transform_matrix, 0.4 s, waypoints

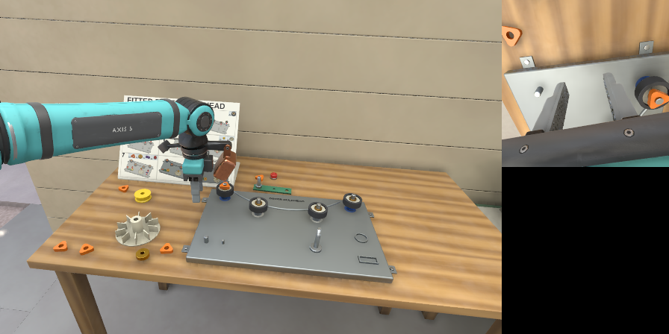R 582 -130 112, 1 0 -100, 89 45 1, 44. Camera 29 -547 595, 78 36 -50, 44 -90 4
matrix: -0.448 0.894 0.008 0.582 0.894 0.448 0.001 -0.130 -0.002 0.008 -1.000 0.112; gripper: 0.044

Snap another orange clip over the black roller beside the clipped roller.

matrix: -0.515 0.857 0.004 0.472 0.857 0.515 -0.001 -0.117 -0.003 0.003 -1.000 0.093
